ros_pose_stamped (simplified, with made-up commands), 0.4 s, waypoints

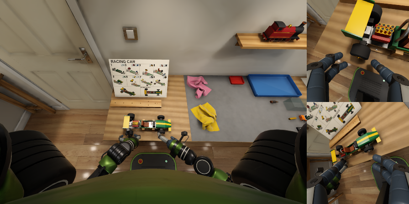R 240 -67 991, 55 34 -76, -23 -81 -53, 69, tips 0 -44 145, 12 43 146, -12 42 146. L 273 159 857, 47 27 -84, 24 -96 -18, 60, tips 0 40 145, 12 -44 147, -12 -31 146. Base. Head 0 62. Camera 93 1 1684, 47 0 -88, 0 -100 0
right_pose: {position: {x: 0.2403, y: -0.0672, z: 0.9911}, orientation: {x: -0.919, y: 0.190, z: -0.250, w: 0.238}}
right_gripper: {position: 0.0690}
right_thumb: {thumb_x: 0.0000, thumb_y: -0.0436, thumb_z: 0.1453}
right_index: {index_x: 0.0115, index_y: 0.0428, index_z: 0.1465}
right_middle: {middle_x: -0.0115, middle_y: 0.0421, middle_z: 0.1462}
left_pose: {position: {x: 0.2726, y: 0.1587, z: 0.8571}, orientation: {x: -0.955, y: -0.092, z: -0.256, w: 0.117}}
left_gripper: {position: 0.0603}
left_thumb: {thumb_x: 0.0000, thumb_y: 0.0399, thumb_z: 0.1451}
left_index: {index_x: 0.0115, index_y: -0.0436, index_z: 0.1473}
left_middle: {middle_x: -0.0115, middle_y: -0.0315, middle_z: 0.1455}
base: {forward: 0.0000, left: 0.0000, turn_left: 0.000}
head: {pan: -0.001, tilt: 1.084}

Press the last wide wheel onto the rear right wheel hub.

right_pose: {position: {x: 0.2409, y: -0.0686, z: 0.9908}, orientation: {x: -0.919, y: 0.191, z: -0.250, w: 0.238}}
right_gripper: {position: 0.0696}
right_thumb: {thumb_x: 0.0000, thumb_y: -0.0439, thumb_z: 0.1453}
right_index: {index_x: 0.0115, index_y: 0.0432, index_z: 0.1465}
right_middle: {middle_x: -0.0115, middle_y: 0.0425, middle_z: 0.1463}
left_pose: {position: {x: 0.2565, y: 0.1992, z: 0.9098}, orientation: {x: -0.947, y: -0.214, z: -0.165, w: 0.174}}
left_gripper: {position: 0.0697}
left_thumb: {thumb_x: 0.0000, thumb_y: 0.0437, thumb_z: 0.1449}
left_index: {index_x: 0.0115, index_y: -0.0426, index_z: 0.1463}
left_middle: {middle_x: -0.0115, middle_y: -0.0425, middle_z: 0.1465}
base: {forward: 0.0003, left: 0.0000, turn_left: 0.000}
